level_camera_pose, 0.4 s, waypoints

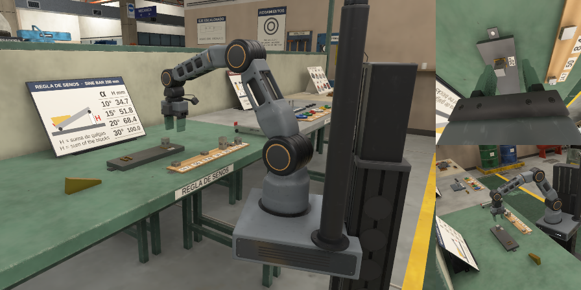R -167 263 1184, -1 100 0, 81 0 -59, 50. Base. Camera 363, 0 27 96, 100 0 0
R458566546499600500581500441050 B500500500

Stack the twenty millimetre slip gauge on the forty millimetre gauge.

R498563555500600501580500440050
